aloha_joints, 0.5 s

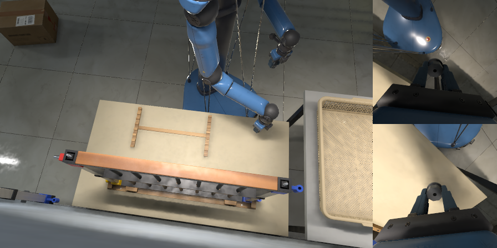R joints -35 4 76 0 -80 19, 386 -3 663, 0 0 -100, -27 96 0, 34. L joints -4 -47 135 0 -92 -1, 139 211 787, -7 0 -100, 8 100 0, 34. Torso joints 671. Base. Camera 628 -534 2010, -31 14 -94, 45 89 -2
[-0.074, -0.821, 2.348, 0.001, -1.601, -0.009, 0.36, -0.604, 0.077, 1.324, 0.002, -1.396, 0.331, 0.36, 0.671, 0.000, 0.000, 0.000]

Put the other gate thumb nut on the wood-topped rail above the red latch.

[-0.074, -0.820, 2.345, 0.001, -1.599, -0.009, 0.00, -0.604, 0.075, 1.337, 0.002, -1.409, 0.331, 0.00, 0.674, 0.000, 0.000, 0.000]
